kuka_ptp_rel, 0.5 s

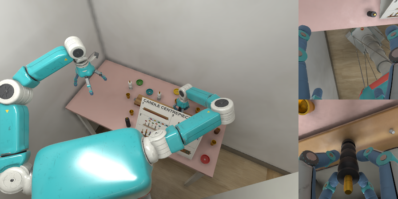R joints 44 97 -73 105 92 -58 -147, 342 -529 122, 0 0 -100, -97 24 0, 38, tips 0 -26 123, 25 0 123, 0 25 123, -25 0 123. L joints 117 23 -69 68 -66 104 -16, 419 -23 485, 0 0 -100, 0 -100 0, 126, tips 0 73 123, 73 0 123, 0 -73 123, -73 0 123. Torso joints 548. Base. Camera -189 -175 1177, 53 -13 -84, -24 -97 0

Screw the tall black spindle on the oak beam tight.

R: PTP_REL {A1 2.62, A2 0.24, A3 -3.03, A4 0.13, A5 0.39, A6 0.54, A7 4.71}
R: GRIP(24.6)
R: SET_thumb({thumb_x 0.0, thumb_y 8.8, thumb_z 0.8})
R: SET_index({index_x -7.3, index_y 0.0, index_z 0.1})
R: SET_middle({middle_x 0.0, middle_y -5.8, middle_z 0.0})
R: SET_ring({ring_x 5.9, ring_y 0.0, ring_z 0.1})
L: PTP_REL {A1 0.15, A2 -0.02, A3 0.05, A4 -0.21, A5 0.07, A6 0.15, A7 -0.09}
SET_torso({t1 -1.4})
